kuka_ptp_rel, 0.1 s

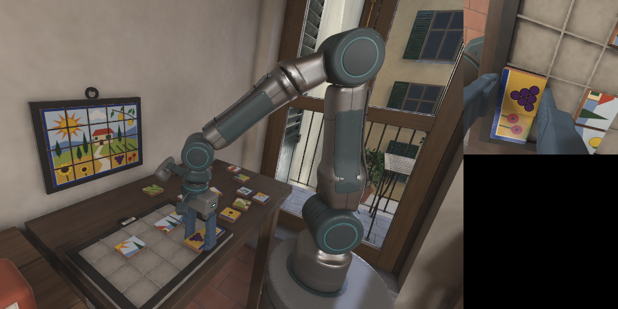R joints -32 4 130 -3 44 126, 352 188 893, 5 -1 -100, 100 -5 5, 55. Torso joints 46. Base. Camera 27 609 1332, 44 -83 -35, -86 -50 10

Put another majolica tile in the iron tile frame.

PTP_REL {A1 0.02, A2 0.14, A3 0.10, A4 -0.01, A5 -0.25, A6 -0.01}
GRIP(48.9)
